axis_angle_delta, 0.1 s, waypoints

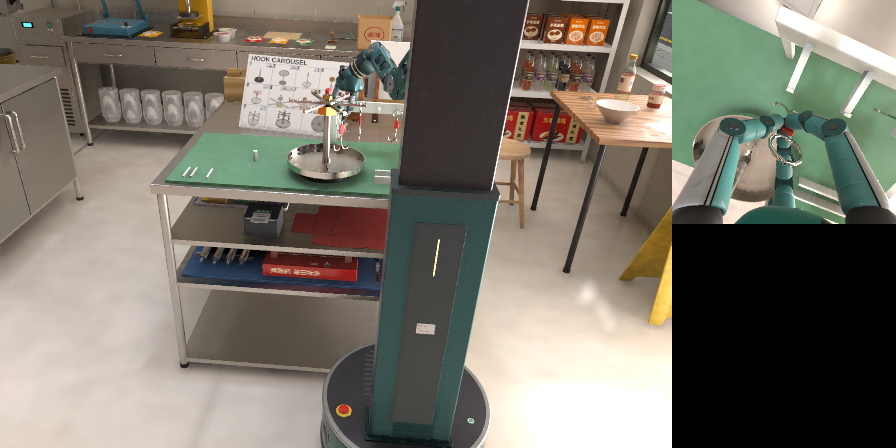R 622 263 965, 16 15 -98, -12 -98 -17, 4, tips 0 -10 150, 9 5 150, -9 5 150. Base. Camera -1245 185 1558, 87 4 -49, 7 -100 4

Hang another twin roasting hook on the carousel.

position: -1.2 -1.5 1.9; rotation: -0.20 0.33 -0.92 5.0; gripper: 0.0; thumb: 0.0 0.4 -0.2; index: -0.9 -0.5 -0.5; middle: 1.0 -0.4 -0.5
